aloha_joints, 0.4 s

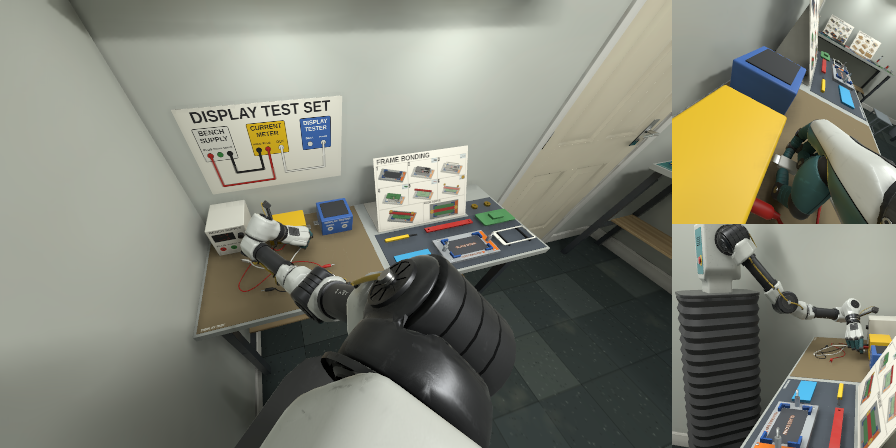R joints 31 10 51 -31 -96 129, 471 -452 19, 14 -18 -97, -65 -75 5, 3, tips 18 34 106, 18 59 108, 6 45 63, -10 43 56, -22 42 51. Torso joints 455. Base. Head -55 46. Camera 39 -71 706, 40 -57 -72, -82 -57 0
[0.549, 0.176, 0.882, -0.534, -1.684, 2.250, 0.04, 0.018, 0.034, 0.106, 0.018, 0.059, 0.108, 0.006, 0.045, 0.063, -0.010, 0.043, 0.056, -0.022, 0.042, 0.051, 0.455, 0.000, 0.000, 0.000, -0.962, 0.801]

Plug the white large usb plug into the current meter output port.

[0.582, 0.184, 0.827, -0.532, -1.658, 2.255, 0.00, 0.019, 0.044, 0.101, 0.020, 0.048, 0.102, 0.006, 0.046, 0.062, -0.011, 0.043, 0.056, -0.021, 0.041, 0.051, 0.455, 0.000, 0.000, 0.000, -0.961, 0.801]
